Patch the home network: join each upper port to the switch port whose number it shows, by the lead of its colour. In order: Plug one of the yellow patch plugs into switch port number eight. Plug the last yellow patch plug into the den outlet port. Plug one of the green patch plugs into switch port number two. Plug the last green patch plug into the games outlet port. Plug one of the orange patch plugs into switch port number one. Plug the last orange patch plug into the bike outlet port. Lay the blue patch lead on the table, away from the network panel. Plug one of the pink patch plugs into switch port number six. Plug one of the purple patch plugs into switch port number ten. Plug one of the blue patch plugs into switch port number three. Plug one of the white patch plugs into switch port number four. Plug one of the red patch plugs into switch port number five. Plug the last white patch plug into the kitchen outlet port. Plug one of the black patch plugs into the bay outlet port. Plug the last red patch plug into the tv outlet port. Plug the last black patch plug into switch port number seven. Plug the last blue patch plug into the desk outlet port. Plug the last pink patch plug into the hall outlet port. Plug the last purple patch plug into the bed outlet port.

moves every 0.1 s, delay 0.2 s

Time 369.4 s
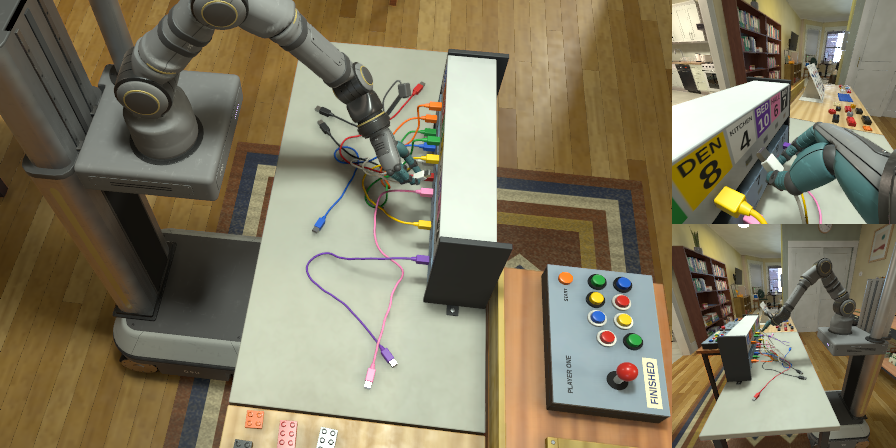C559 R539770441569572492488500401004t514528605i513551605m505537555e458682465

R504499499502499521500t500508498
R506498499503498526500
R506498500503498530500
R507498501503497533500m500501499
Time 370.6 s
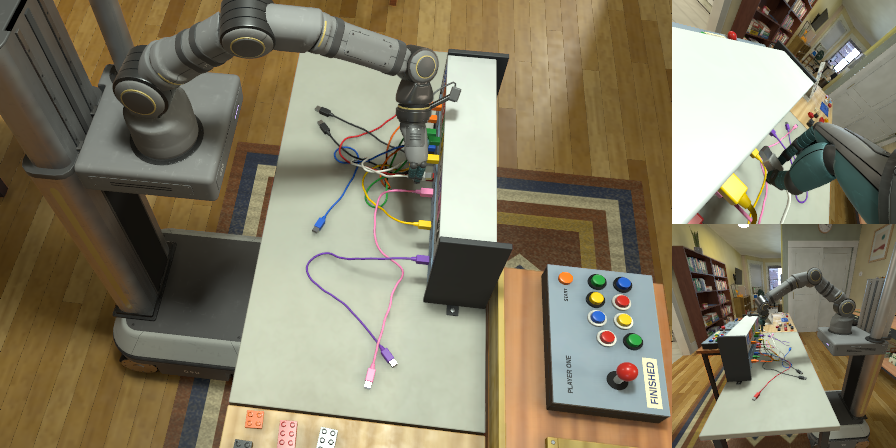C559 R539769441502600500492500400004t514528605i513551606m505538554e469694459

hold
R506504500
R508507500
R510507500
R511505499
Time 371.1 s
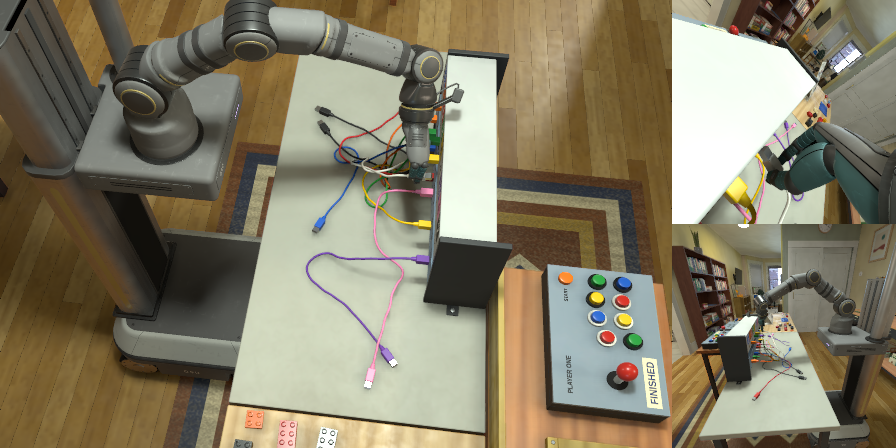C559 R540769441500600500492500400004t514528605i513551606m505538554e470695459

R511502499
R510501499
R509500499
R508500499
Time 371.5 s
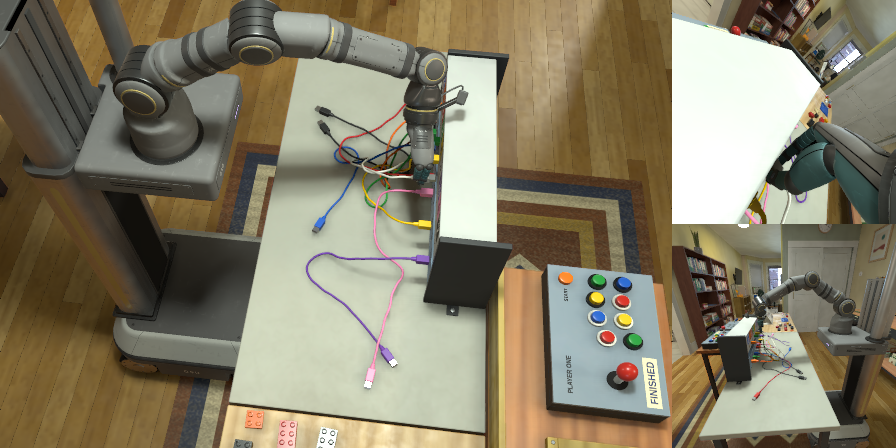C559 R542770441500600500492500400004t514528605i513551606m505538554e472698459

R507499498
R506498498i501491497
R506497497t500510497i501490497
R506497497t501511496i502489496m500500499
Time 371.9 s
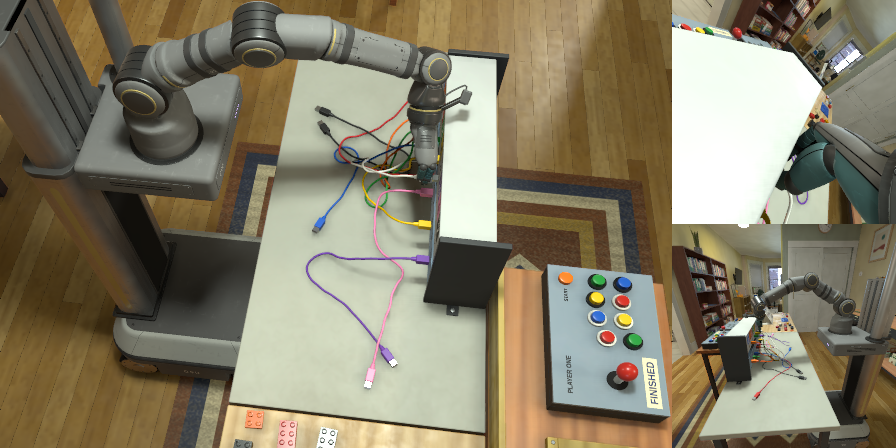C559 R543770441500600500492500400004t513528605i513551606m505538554e472699459

R507498498t502513496i502488496
Rt503514495i503486495
Rt504516495i503485495
hold
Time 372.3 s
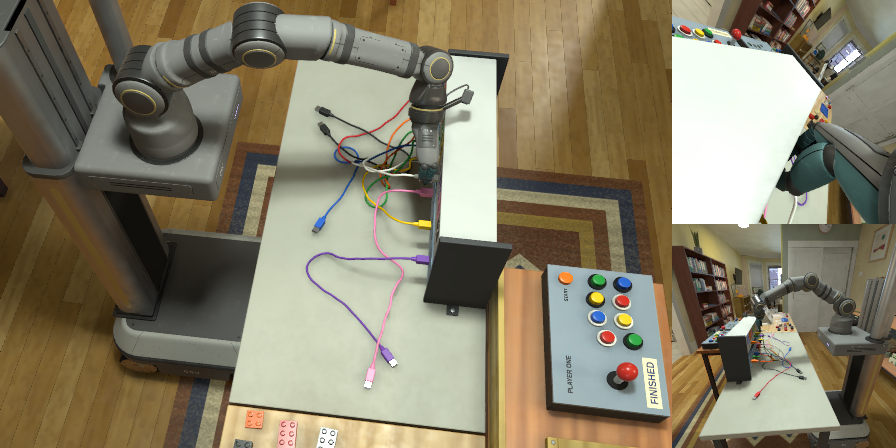C559 R544769440500600500492500400003t511528605i513551605m505538553e473699459

Rt504515495i502485494
hold
hold
R504501499499499492500
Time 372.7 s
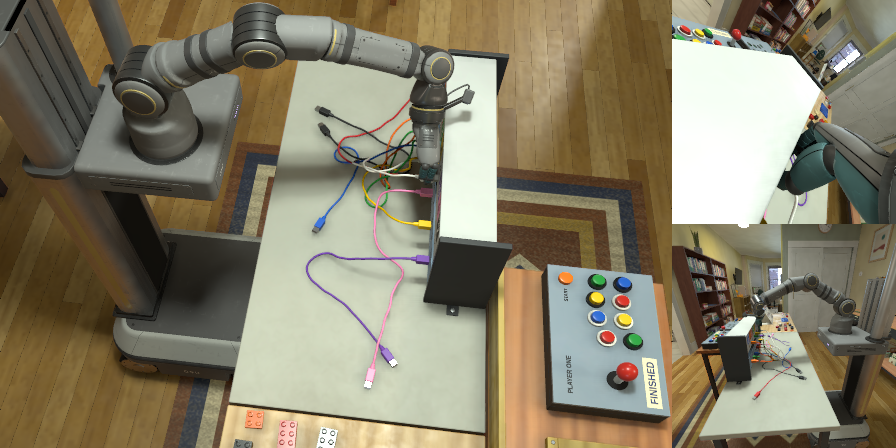C559 R544769440500600500492500400003t512529605i513551605m506538553e473699459

R502501499498499484500
R501501499497499478500
R499501500498500475500
R499501500498500474500
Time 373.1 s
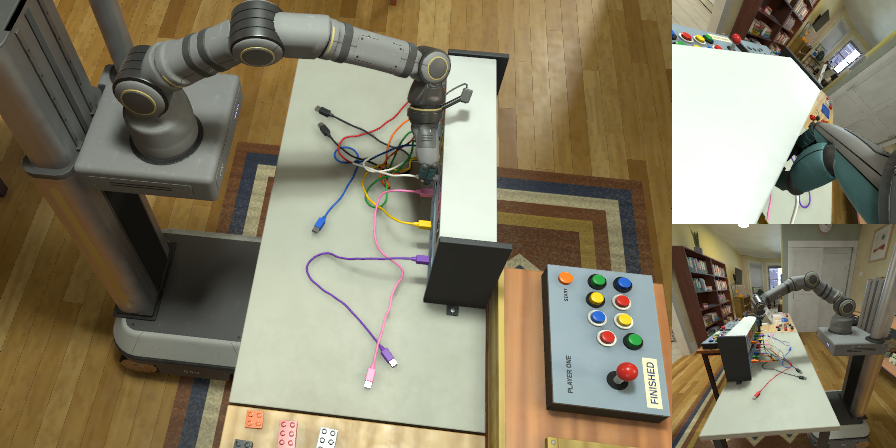C559 R544769440509600498493499400003t512529605i513551605m506538553e469694459

R499502500498500474500t505515495
R498503501498500474500
R498503500498499474500
R499503501498499474500
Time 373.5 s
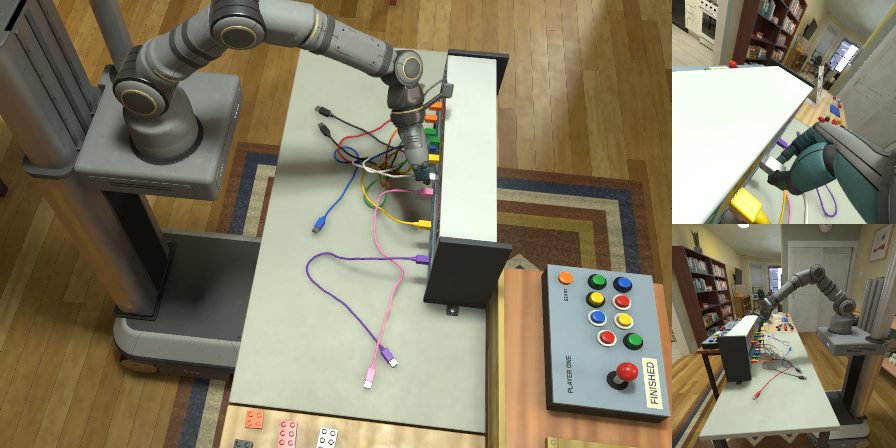C559 R544769440536593495492498400003t512529605i513551605m506538553e463687461

R499503500498500475500
R500503500498500482500
hold
hold
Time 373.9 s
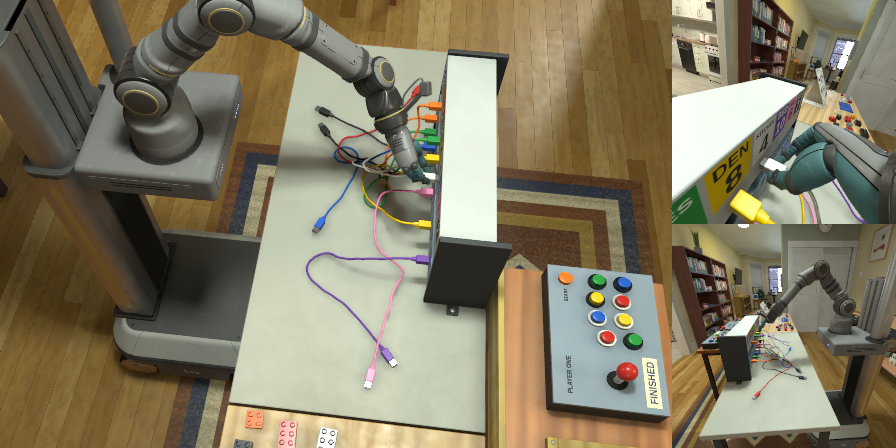C559 R544769440560579493492497400003t513529605i513551605m506538553e460684465

hold
hold
hold
R503501499t503518493i502484494
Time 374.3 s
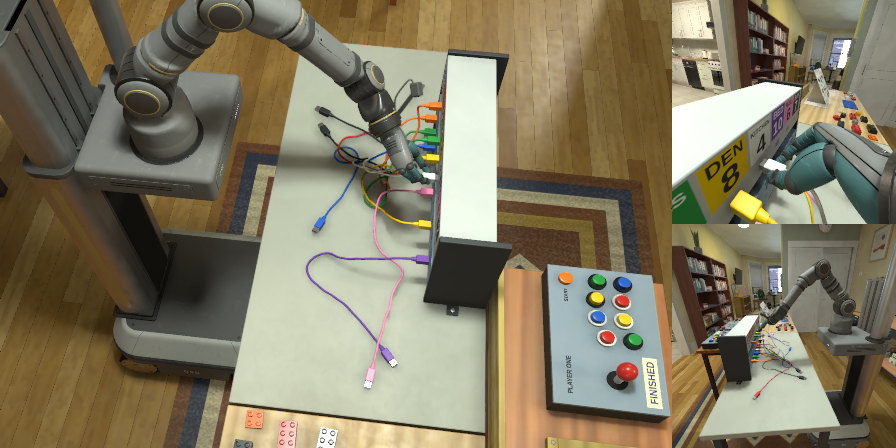C559 R544769440565576492492496400003t514529605i513551605m506538553e460684465

R504501499
hold
R504501499t503514495i502487495
Rt501504499i500495499
R502501499t500499500i500501500
R500502500501501499500t501499500
R497504500502501498500t501498500i500502500
R493504500502502497500t501498500i500502500
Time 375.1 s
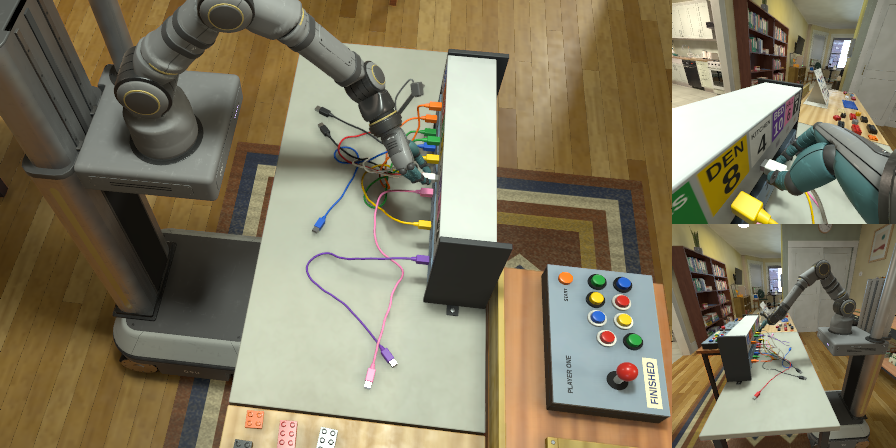C559 R544769440565576492492496400005t513527605i513552606m506538553e460684465

R490505500502503496500t500494500i500505500m500500501
R489504500502503496500i500504500m500501503
R490504501t499505500i500496500m500499509
R494503500501501498500
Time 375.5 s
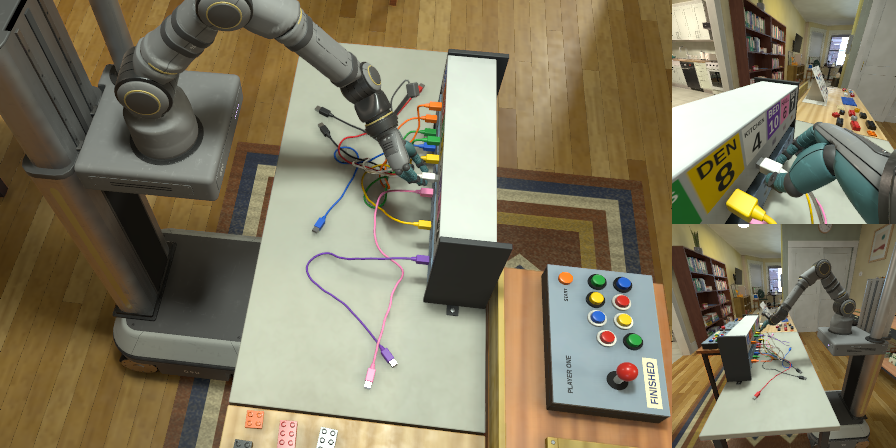C559 R542770441567573492490499401011t514523605i513555605m506538554e459683466

hold
R501502499t500507500i501493500
R503502499t500501500i501494500
Rt500501499i501494500
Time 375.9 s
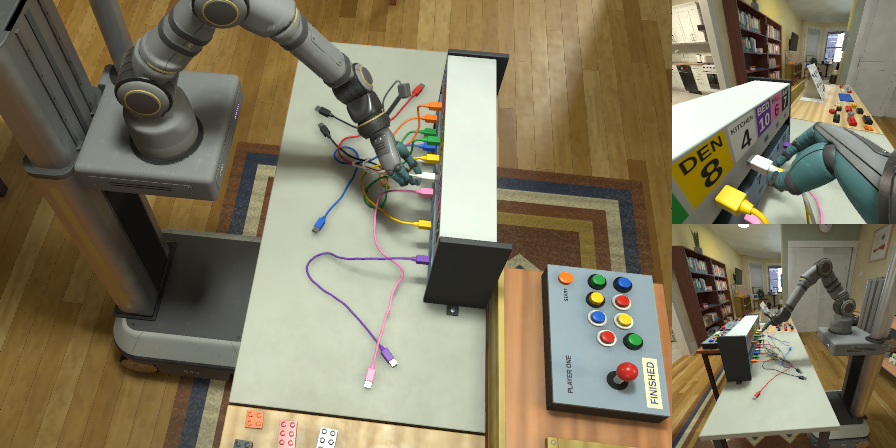C559 R539770441569572492488500401003t513528605i513551606m506537562e459682466

R504501499t500504499i501495499
R505501500t501511497i501493497m500500499
R506501500t502518494i502487494m500500497
R507500501t502521492i503482492
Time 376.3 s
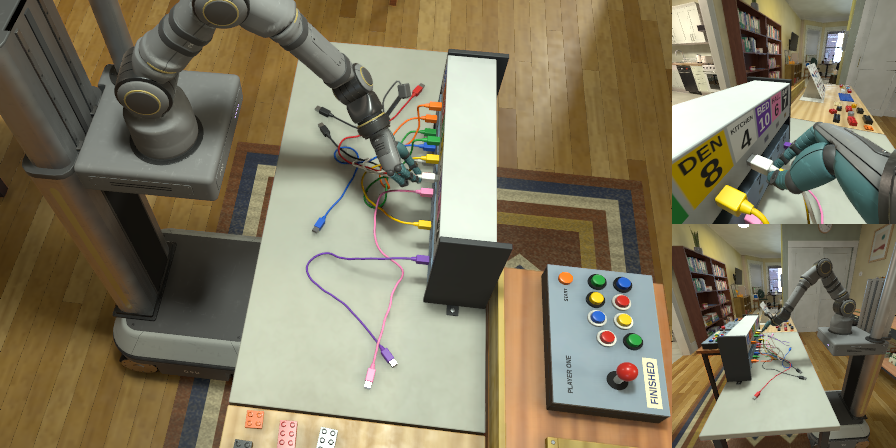C559 R539770441569572492488500401000t512529605i514546606m506537562e459682466

R509500501t503520492m500500497
R511500501m500500497
R513501501500500500500
R514501502m500500497
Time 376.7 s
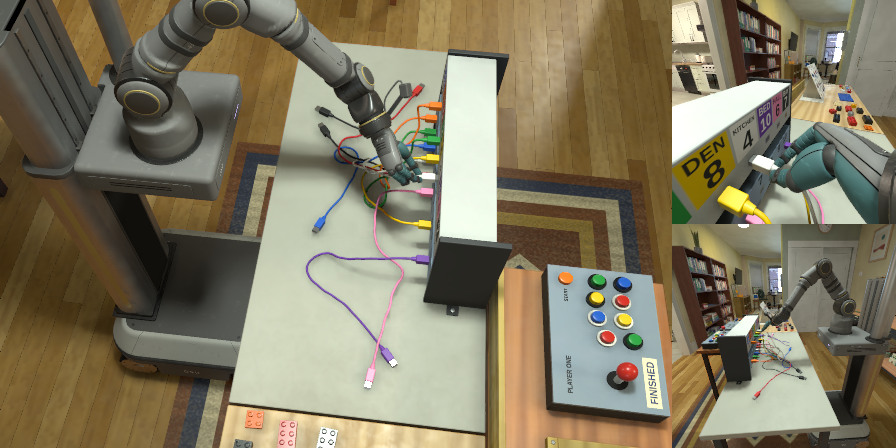C559 R540770441569572492488500401000t511532604i514547606m506537559e459683466

R515501502
R512501503
Rm500500498
R511502501
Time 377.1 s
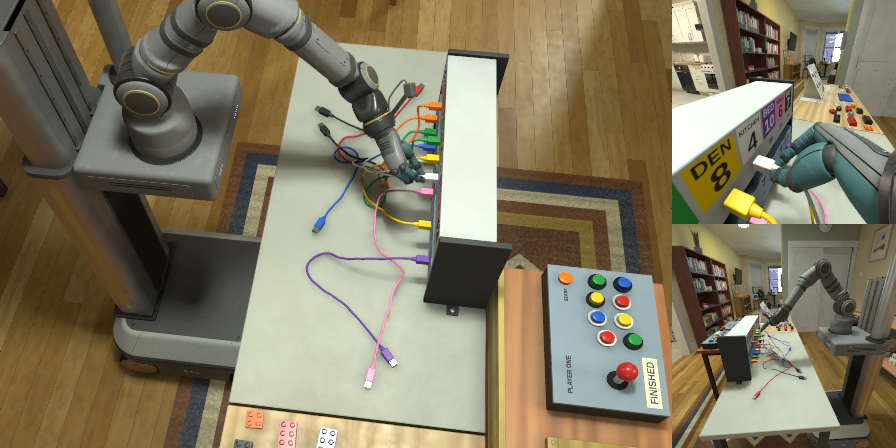C559 R542769441569572491487500401000t511533604i514548606m506537556e460684466

R511503498
R511503497i504480491m500501498
hold
hold
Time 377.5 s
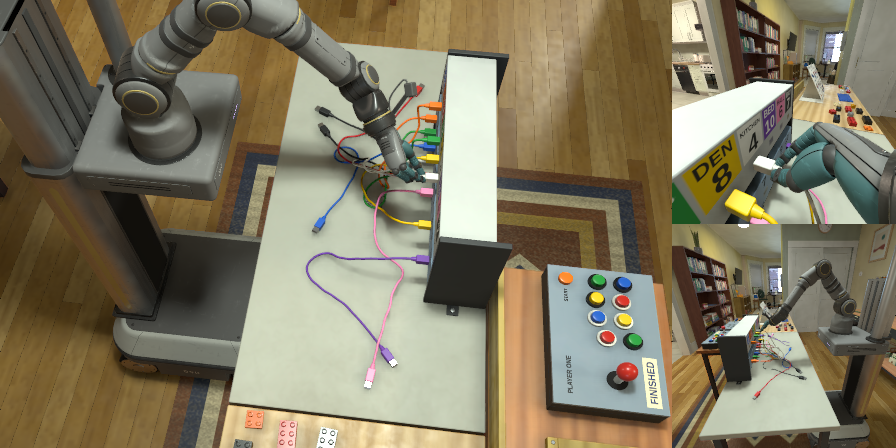C559 R542769441569572491487500401000t510533604i513547606m506537554e460684466

hold
hold
R505503500i503483492
R499503501t504512496i502489496m500500502
R498503501t503498499i500503499m500499504
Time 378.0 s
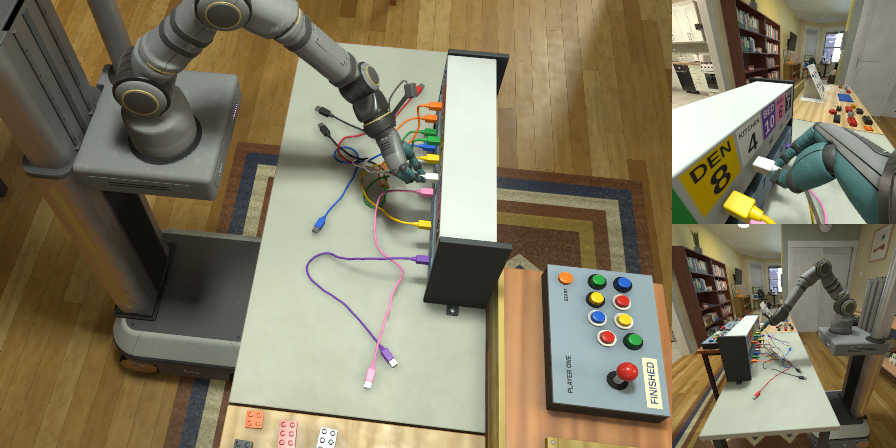C559 R542769441569572491487500401000t510531604i514546605m506538553e460684466

R499502501t501489500i498512500m500500507
R499501500t501487500i499513500m500499507
R499500500t500488500i499512500
R498497500t500494500i499505500m500499503
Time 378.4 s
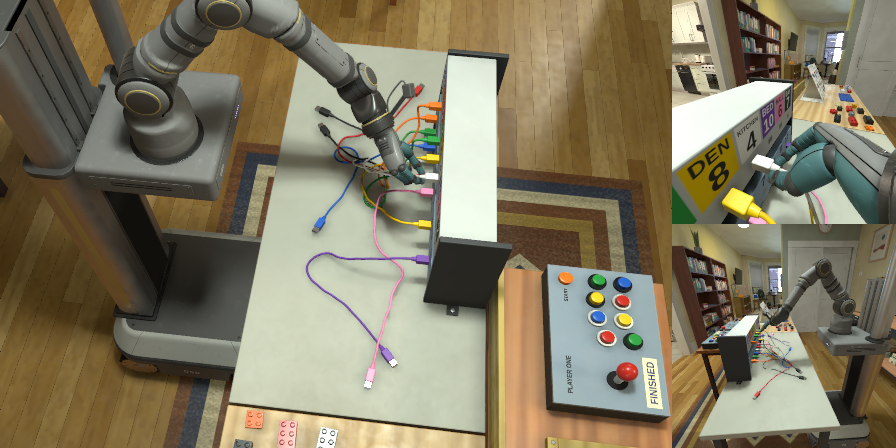C559 R541770441569572492488500401010t513524604i513555605m506537559e459683466

R496493501t500499500i500501500
R490487504500500502500
R483482509501501505500
R477484521502503512500
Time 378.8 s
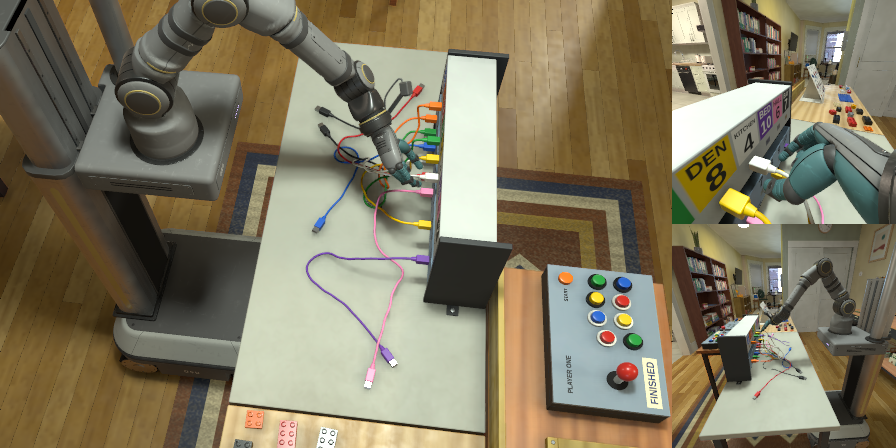C559 R539767441569572492488500401017t513519604i513560605m506536562e457681466

R473490534503505518500
R471499545504507525500
R472505553505508530500
R472511558507509533500
